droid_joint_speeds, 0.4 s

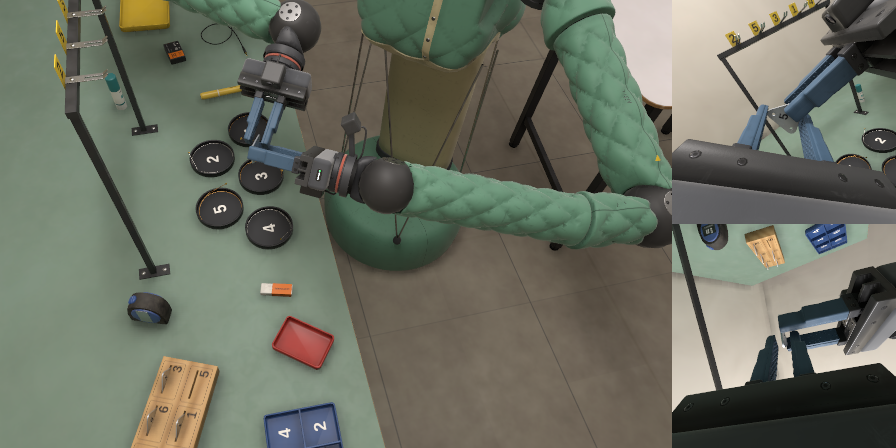R joints 95 42 -89 130 -156 77 -98, 750 -35 1171, 93 21 -31, -24 97 -5, 18. L joints 67 45 -65 112 131 -17 87, 769 -19 1163, 23 -97 5, -72 -21 -66, 41. Torso joints 644. Camera 1231 341 1853, -49 -23 -84, -48 88 4

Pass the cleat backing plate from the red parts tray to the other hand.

[0.00, 0.00, 0.00, 0.00, -0.01, 0.00, 0.00, 1.00, 0.00, 0.00, 0.00, 0.00, 0.00, 0.00, 0.00, 0.65, 0.000]
